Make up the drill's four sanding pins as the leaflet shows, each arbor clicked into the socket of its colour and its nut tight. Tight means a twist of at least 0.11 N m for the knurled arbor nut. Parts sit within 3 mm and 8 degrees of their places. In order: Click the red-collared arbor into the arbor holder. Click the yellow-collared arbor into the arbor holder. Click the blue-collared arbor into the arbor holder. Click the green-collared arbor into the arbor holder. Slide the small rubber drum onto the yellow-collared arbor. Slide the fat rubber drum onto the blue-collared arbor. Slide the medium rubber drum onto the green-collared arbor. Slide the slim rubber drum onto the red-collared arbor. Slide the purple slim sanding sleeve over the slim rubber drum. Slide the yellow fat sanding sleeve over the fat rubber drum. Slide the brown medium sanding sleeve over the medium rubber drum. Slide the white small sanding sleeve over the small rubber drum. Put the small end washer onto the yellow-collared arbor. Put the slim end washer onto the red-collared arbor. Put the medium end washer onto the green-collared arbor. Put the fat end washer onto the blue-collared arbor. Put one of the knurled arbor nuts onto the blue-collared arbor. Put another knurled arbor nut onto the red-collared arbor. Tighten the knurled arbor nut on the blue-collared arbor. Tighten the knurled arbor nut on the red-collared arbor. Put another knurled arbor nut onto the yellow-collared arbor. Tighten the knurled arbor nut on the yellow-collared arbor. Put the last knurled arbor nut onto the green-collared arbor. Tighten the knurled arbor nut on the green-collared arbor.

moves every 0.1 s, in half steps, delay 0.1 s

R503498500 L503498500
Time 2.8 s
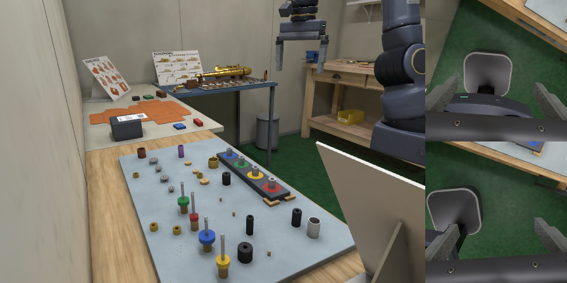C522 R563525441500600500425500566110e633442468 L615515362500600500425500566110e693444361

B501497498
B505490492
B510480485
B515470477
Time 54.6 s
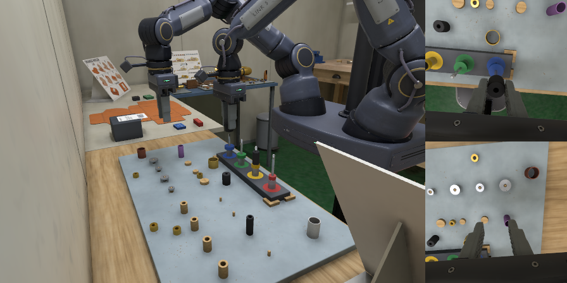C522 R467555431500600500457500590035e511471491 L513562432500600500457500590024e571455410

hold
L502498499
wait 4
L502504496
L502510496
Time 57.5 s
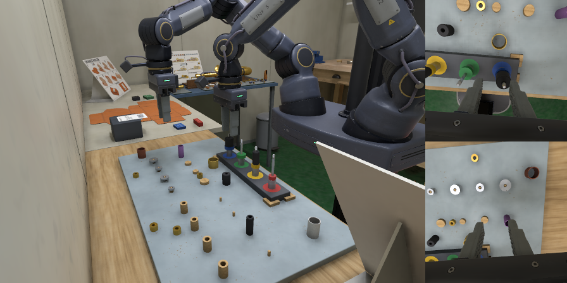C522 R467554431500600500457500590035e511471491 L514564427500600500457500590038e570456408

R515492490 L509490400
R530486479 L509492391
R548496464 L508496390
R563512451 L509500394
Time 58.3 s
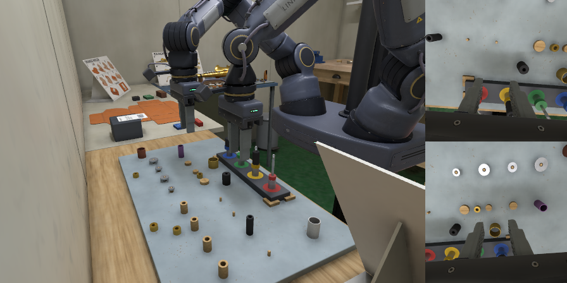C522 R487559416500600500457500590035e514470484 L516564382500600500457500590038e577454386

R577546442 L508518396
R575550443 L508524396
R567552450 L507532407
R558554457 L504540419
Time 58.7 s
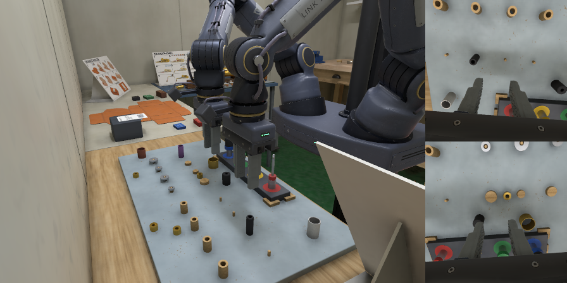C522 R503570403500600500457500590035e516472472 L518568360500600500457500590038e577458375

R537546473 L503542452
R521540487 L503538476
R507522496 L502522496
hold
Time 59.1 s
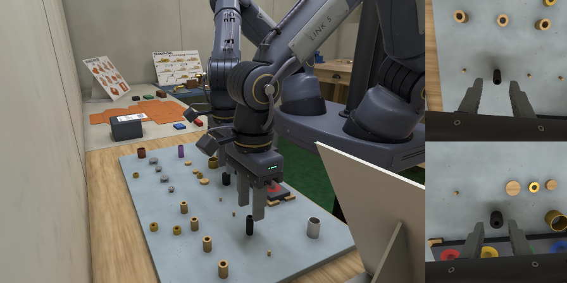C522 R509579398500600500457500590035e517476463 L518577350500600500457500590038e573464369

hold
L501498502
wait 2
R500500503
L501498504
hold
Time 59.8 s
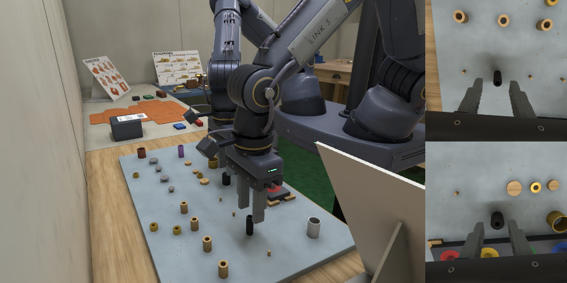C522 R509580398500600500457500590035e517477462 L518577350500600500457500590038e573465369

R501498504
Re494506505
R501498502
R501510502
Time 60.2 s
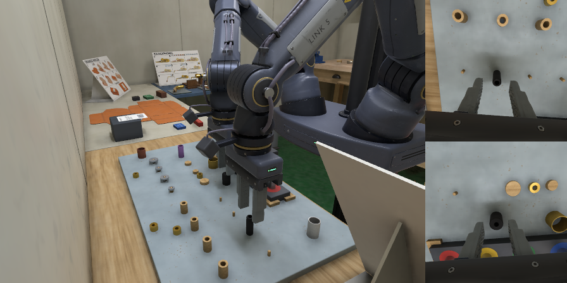C522 R509580398500600500457500590035e516477463 L518577350500600500457500590038e573465369

R503526503
R504536505
R503528503
R501516502 L501498502
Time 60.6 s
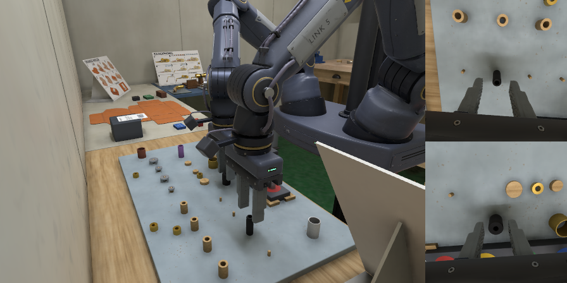C522 R509584398500600500457500590035e515480461 L518577350500600500457500590038e573465369

hold
hold
hold
R501498502500502500482
hold
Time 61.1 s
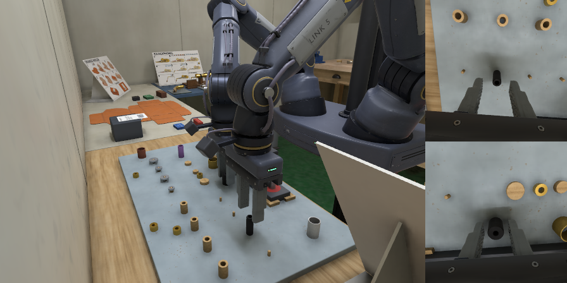C522 R509587398500600500457500590035e515481461 L518577350500600500457500590038e573465369

hold
hold
hold
hold
R503486503
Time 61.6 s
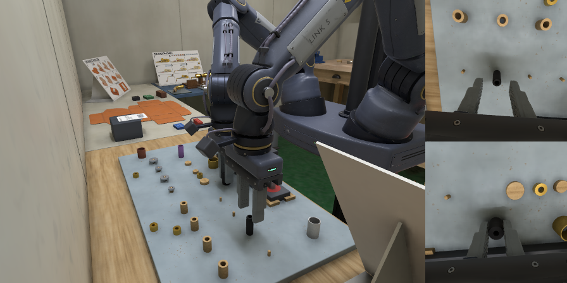C522 R509587398500600500458500591021e515481461 L518577350500600500457500590038e573465369

R504462505
R509436513
R518416527
R525408542
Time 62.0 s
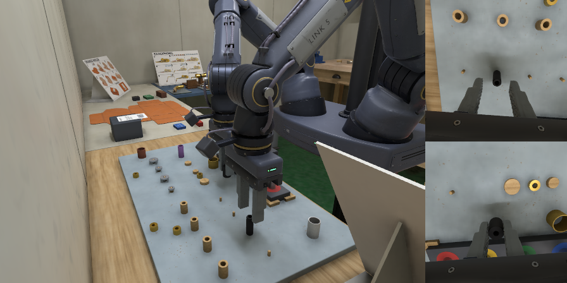C522 R510579399500600500458500591021e517476464 L518577350500600500457500590038e573465369

R534410555e523442567
R538426559
R537448558
R529476546
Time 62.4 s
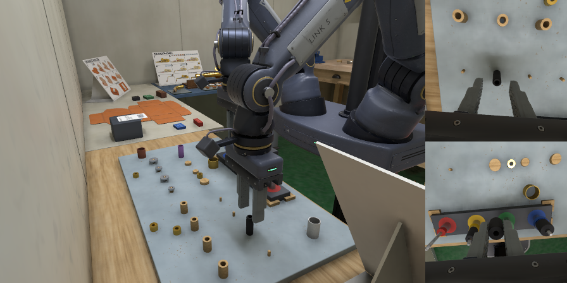C522 R517561410500600500458500591021e522463477 L518577350500600500457500590038e573465369

R519508528
R509522513
hold
R503502503
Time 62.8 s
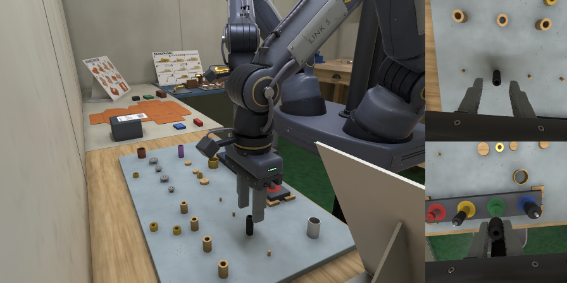C522 R521561416500600500458500591021e525460482 L518577350500600500457500590038e573465369

hold
hold
R503504500 L501520502500500500489
R503510500 L501542504
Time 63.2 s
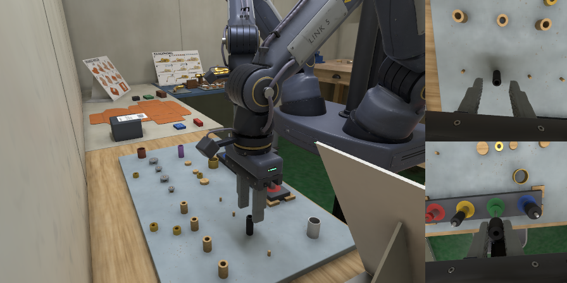C522 R521561416500600500458500591021e525460482 L518577350500600500457500590038e573465369

R501514502 L500540503
R501518502 L501524502
R501528502 L503512500
R501534502
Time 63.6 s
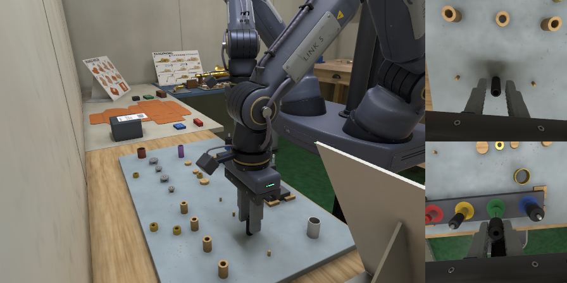C522 R521564416500600500458500591021e524461481 L518585351500600500457500590027e569469368

R501538502 L501498502
R501534502
R501526502
R501514502
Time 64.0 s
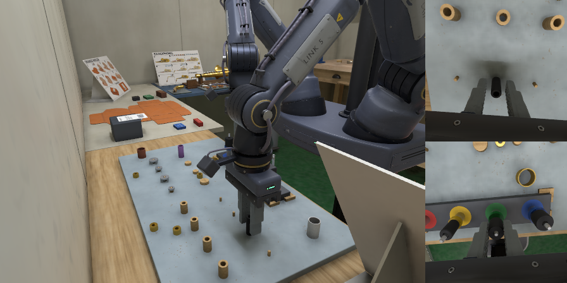C522 R521572416500600500458500591021e522464477 L518585351500600500457500590027e569469368

hold
hold
R501502502500500500514 L501498502500500500482
hold
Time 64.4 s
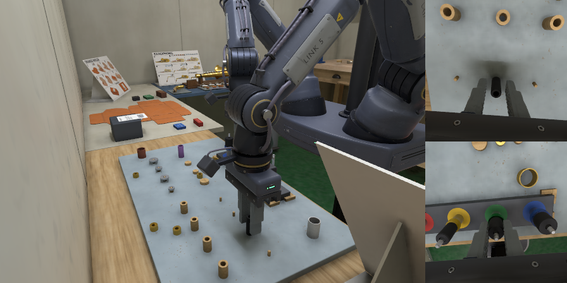C522 R521574416500600500458500591021e521464476 L518585351500600500457500590027e569469368

hold
R501500502
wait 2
R501496502 L501496502500500500496
R501478502 L501480502
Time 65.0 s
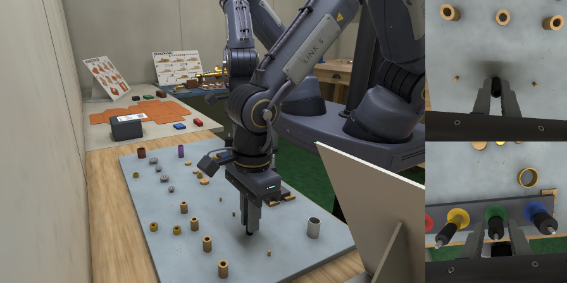C522 R521574416500600500458500591035e521465476 L518585351500600500457500590013e569469368

R500458503 L504458505
R495444507 L510438518
R482444513 L517426532
R458456525e495492544 L526426549
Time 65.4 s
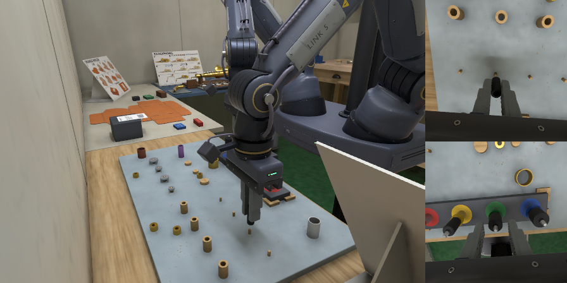C522 R521567417500600500458500591035e523461480 L519578352500600500457500590013e573464369

R436472537 L531430560
R421492547 L536436569
R414506550 L540442574
R413518552 L540450577
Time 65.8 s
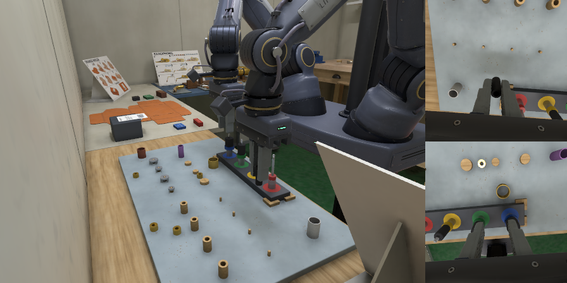C522 R508561423500600500458500591035e522461489 L525563364500600500457500590013e584453376

R416524549 L540458577
R416528549 L537472571
R419532547 L531488558
R428540542 L520508535
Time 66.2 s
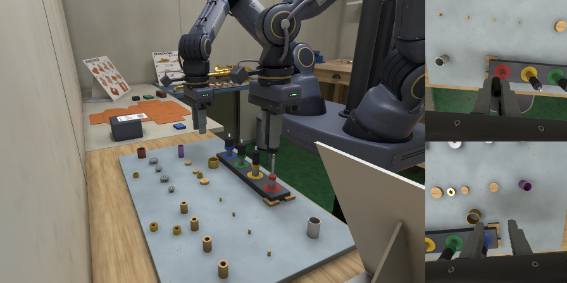C522 R489566434500600500458500591035e517465495 L533554380500600500457500590013e595447382

R439544537 L510522518
R461542523e474534509 L505518506
R482536513
R495520504
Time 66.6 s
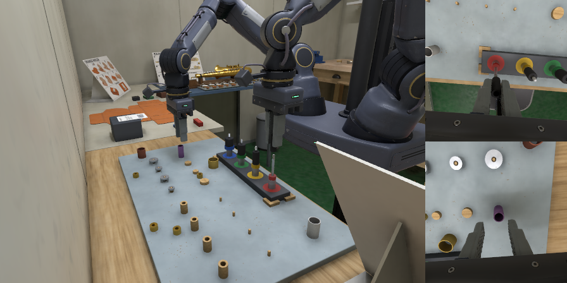C522 R476575441501600500458500591035e510473497 L536557385500600500457500590013e594446384

hold
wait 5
R503498500
hold
hold
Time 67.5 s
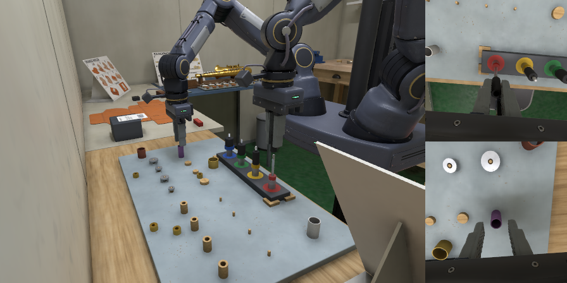C522 R475578442500600500458500591035e509474497 L536557385500600500457500590013e595446384

R502520499 L503504500
R502542499 L503510500
R500540500 L503516500
R501526502 L501520502
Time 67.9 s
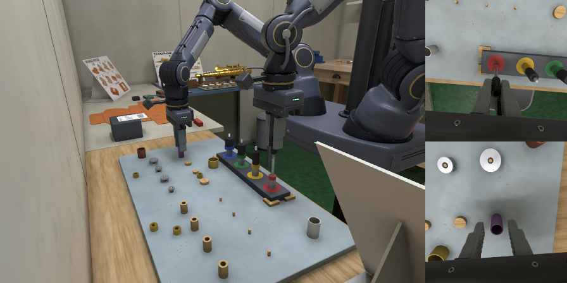C522 R475583442500600500458500591035e508476495 L536559385500600500457500590013e594447384

L503530500
L502544499
L501550502
L501546502
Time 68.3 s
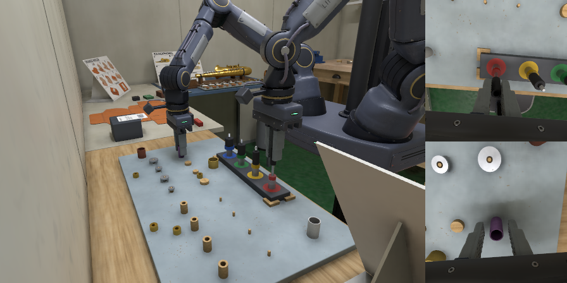C522 R475586442500600500458500591035e507478495 L536567385500600500457500590013e589449384

L503532500
L502516499
R503500500
L501502502
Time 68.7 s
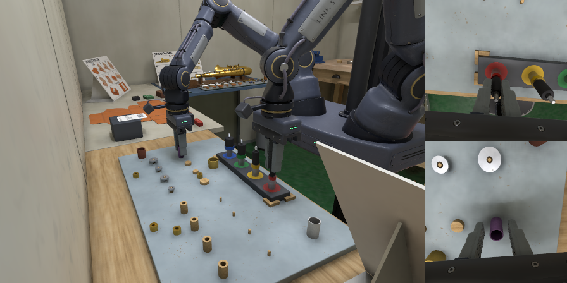C522 R475585442500600500458500591035e507478495 L536573385500600500457500590013e583451383

hold
hold
R500498500500498500479 L501502502500500500530
hold
hold
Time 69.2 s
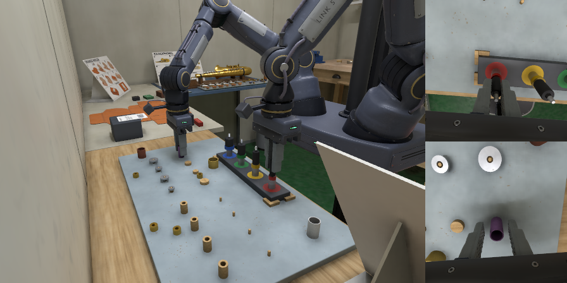C522 R475586442500600500457500590035e506478495 L536573385500600500457500590013e583451384

hold
R503498500
hold
hold
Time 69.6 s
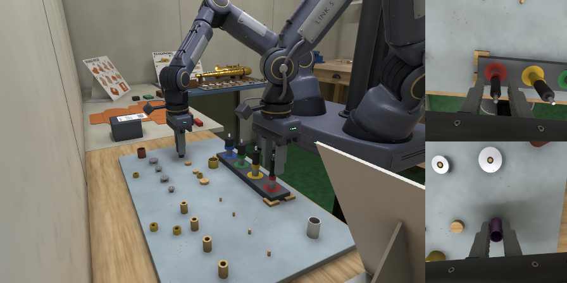C522 R475586442500600500457500590017e506478495 L536573385500600500457500590041e583451384

hold
R501486502500500500496 L502484499
R501464502 L502462499
R512446492 L499434496
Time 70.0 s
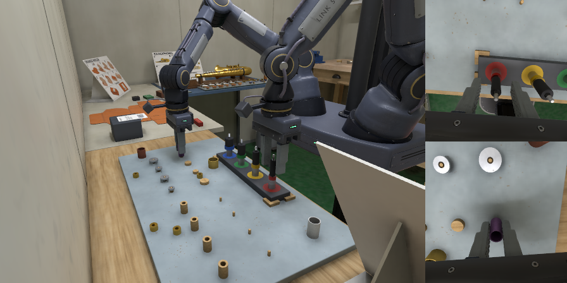C522 R475584442500600500457500590017e507478495 L536571385500600500457500590043e584451384

R526438478 L497414487
R543438461 L493408464
R559444446 L485422437
R568452435 L478444413
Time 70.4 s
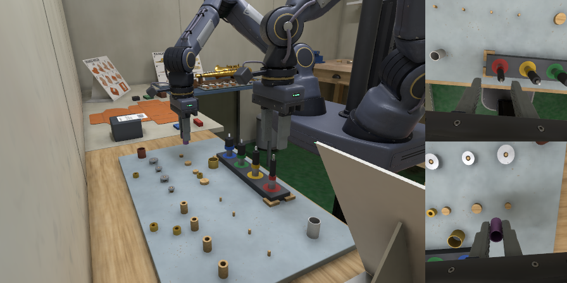C522 R482571436500600500457500590017e512471495 L534553379500600500457500590043e595446383

R573458432e518482469 L475470400
R575462430 L472494397
R577466430 L472512400
R579470429 L479526418
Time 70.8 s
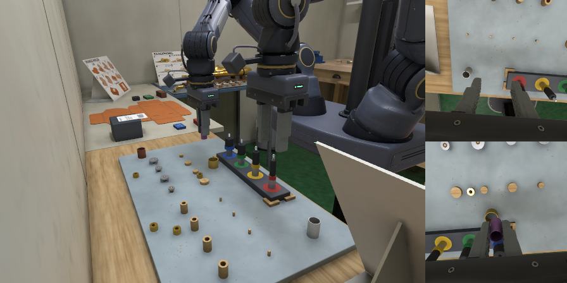C522 R497562421500600500457500590017e517466488 L528548358500600500457500590043e594448377

R579472429 L488534447
R579474429 L495528476
R579478429 L498512491
R579482426 L500502500
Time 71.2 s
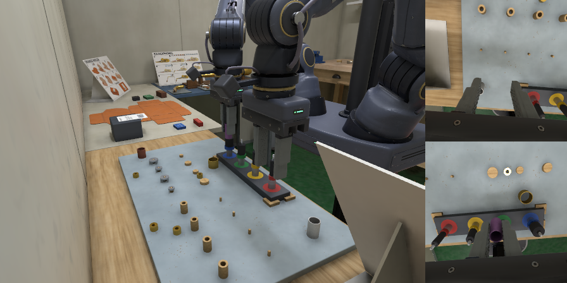C522 R514557406500600501457500590017e522463477 L526554348501600500457500590043e588453372

R579486426e520510440
R574490433
R568496438
R552508453
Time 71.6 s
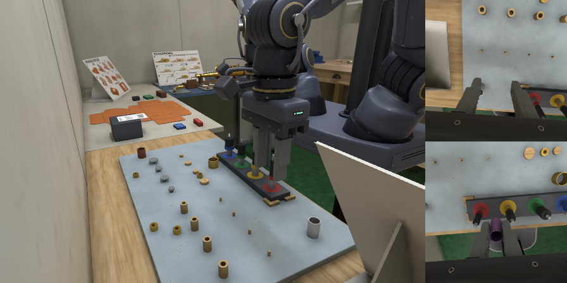C522 R530554390500600501457499590017e527465464 L526554348500600500457500590043e587454372

R533520471
R516520488
R506510498
hold
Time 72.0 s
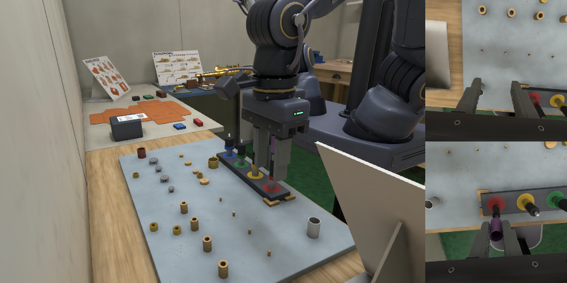C522 R536558384500600500457500590017e530467456 L526554348500600500457500590043e587454372

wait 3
L501498502
R498498504
hold
hold
R503500503
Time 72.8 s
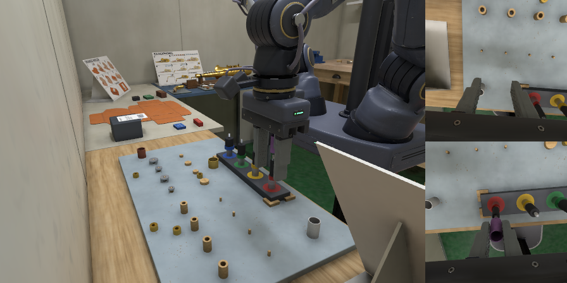C522 R536558385500600500457500590017e530467456 L526554348500600500457500590043e587454372

hold
R501502502
R501512502
R500526503
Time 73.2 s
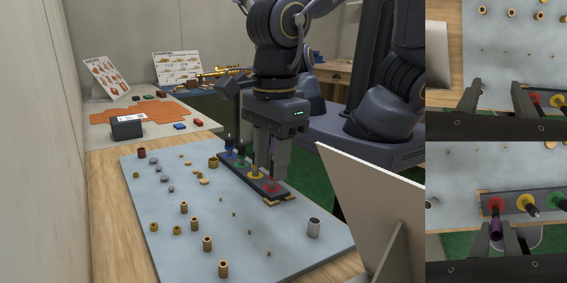C522 R536559385500600500457500590017e530467456 L526554348500600500457500590043e587454372

R500528503
R501524502
R501526502
R501534502498500501500
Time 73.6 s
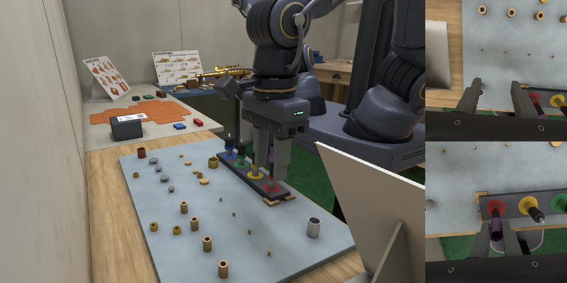C522 R536565385500600500457500590017e530469454 L526554348500600500457500590043e587454372

R500536503
R501532502e489520491
R501522502e489516494
R500512503
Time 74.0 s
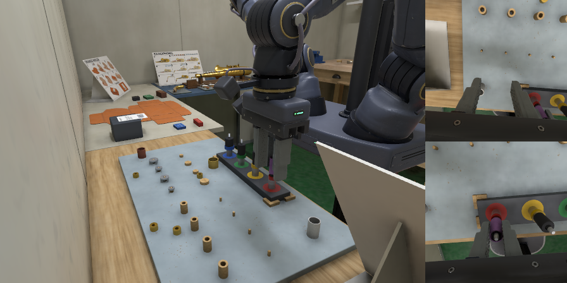C522 R536572385500600500457500590017e528472452 L526554348500600500457500590043e588454372

R500504503
hold
hold
R503500503500500500522
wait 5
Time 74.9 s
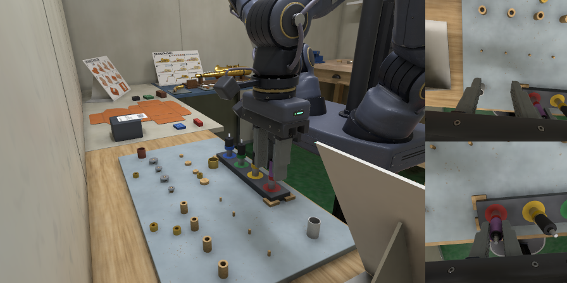C522 R536573385500600500457500590017e528473451 L526554348500600500457500590043e587454372

hold
hold
hold
hold
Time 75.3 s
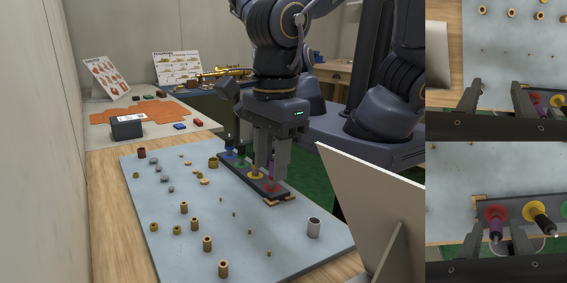C522 R536573385500600500457500590039e528473451 L526554348500600500457500590043e587454372

R501486502
R501464502
R500442503
R500430503
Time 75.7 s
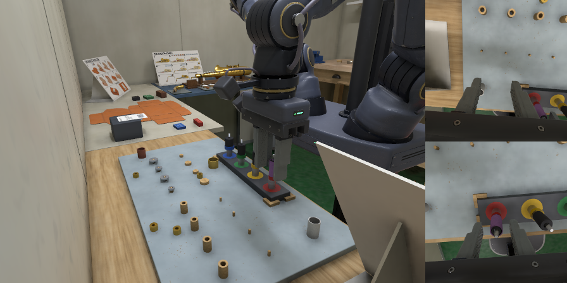C522 R536569385500600500457500590039e528472452 L526554348500600500457500590043e587454372

R489438509
R470462521
R445484537
R425496551
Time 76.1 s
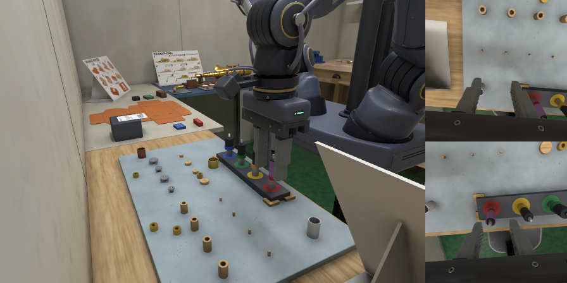C522 R532558387500600500457500590039e529467458 L526554348500600500457500590043e587454372

R417502556 L499494511
R410506562e462508554 L494486526
R409510563 L487488549
R409512560 L478500569
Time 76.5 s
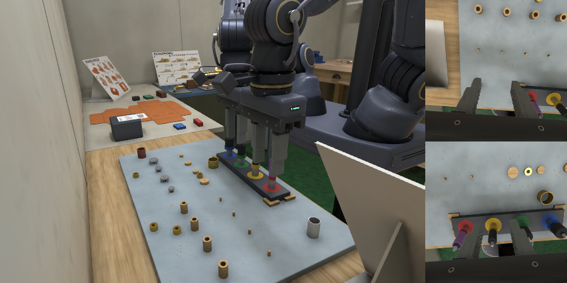C522 R513559399500600500457500590039e522467469 L525553351500600500457500590043e588453373

R411514559 L473512585
R411514559 L470518594
R410516562 L470524603
R413516559 L470526600
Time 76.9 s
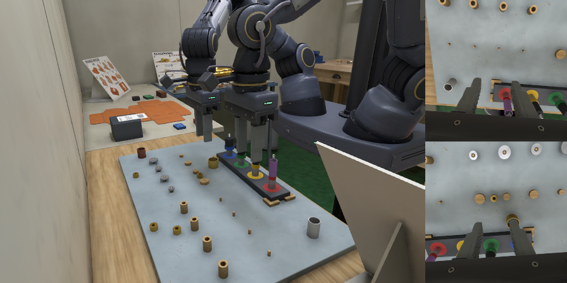C522 R493562412500600500457500590039e516469478 L518556370500600500457500590043e583453379

R412518557 L470528597
R412518557e469532532 L472530596
R412520557 L472532596
R412522557500500500500 L469534596
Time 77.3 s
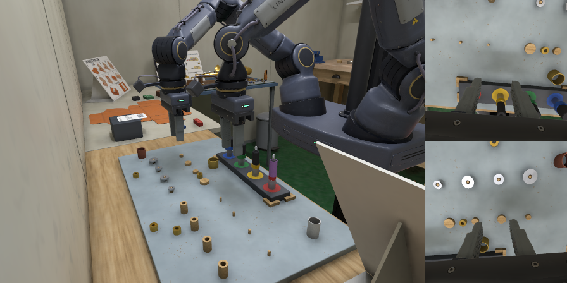C522 R474566424500600500457500590039e510474485 L512563391500600500457500590043e575455388

R414522556 L469536593
R413526559 L472540593
R418528555 L474542589
R423530551 L476544582
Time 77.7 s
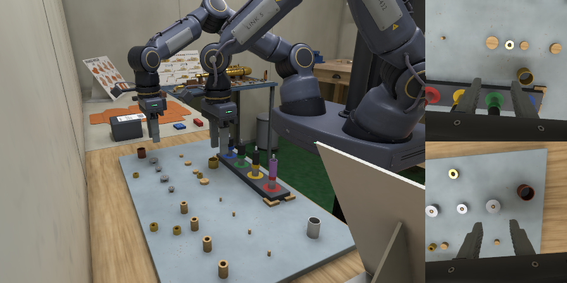C522 R455572436501600500457501590039e504482490 L505571411501600500457500590043e565461399

R439532540 L481544564
R464534523 L490540538
R485526510 L499528517
R497510503 L503512503
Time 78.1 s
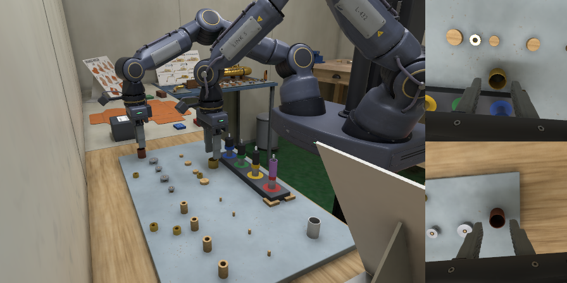C522 R443579444501600500457501590039e500492491 L501580423501600500457501590043e557468408

R500500500
hold
L502498499
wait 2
R505496496 L503498497
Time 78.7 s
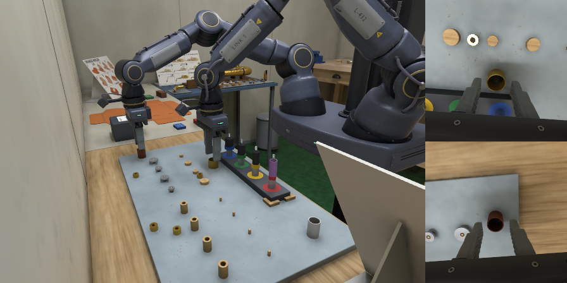C522 R443580444500600500457500590039e499493490 L501581423500600500457500590043e556469408

R506496495
L503498497
hold
hold
L503514500
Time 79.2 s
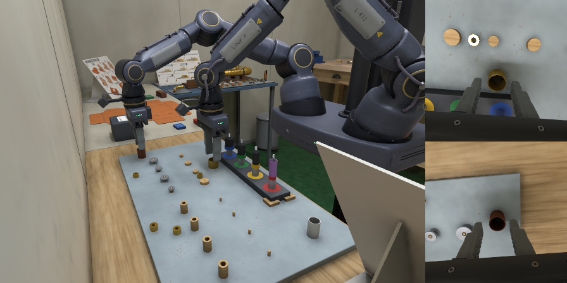C522 R443580443500600500457500590039e499493490 L501581423500600500457500590043e556469408

L503528503
L503528500
L502516499
L503508500
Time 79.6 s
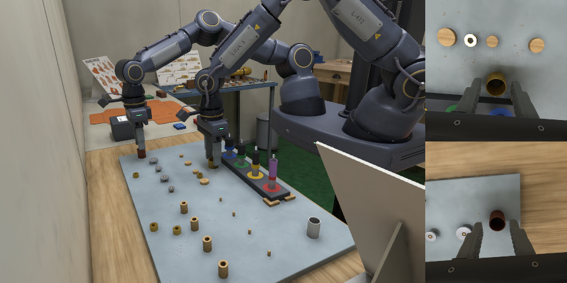C522 R443580443500600500457500590039e499493490 L501585423500600500457500590043e554471408

hold
hold
L502498499
L502498499500500500482
hold
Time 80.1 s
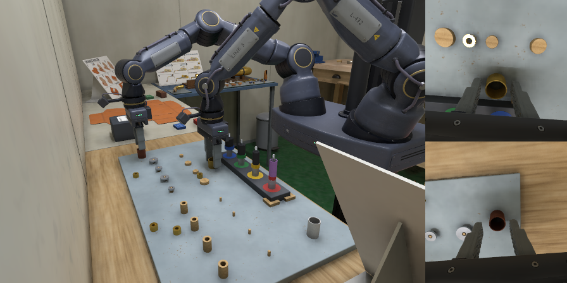C522 R443580443500600500457500590039e499493490 L501587423500600500457500590043e554472409

hold
hold
hold
hold
L503494500
